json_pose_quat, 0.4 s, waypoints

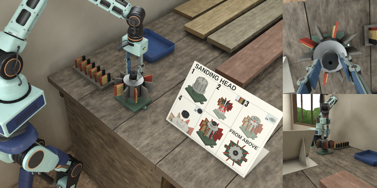R 418 -344 175, 0 2 -100, 12 99 2, 48. Base. Camera -578 -928 1105, 65 35 -68, 50 -87 3
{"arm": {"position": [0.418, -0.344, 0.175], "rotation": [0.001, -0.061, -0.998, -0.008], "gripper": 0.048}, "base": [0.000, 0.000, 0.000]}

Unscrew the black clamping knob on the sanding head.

{"arm": {"position": [0.418, -0.345, 0.175], "rotation": [0.001, -0.060, -0.998, -0.008], "gripper": 0.026}, "base": [-0.001, 0.000, 0.000]}
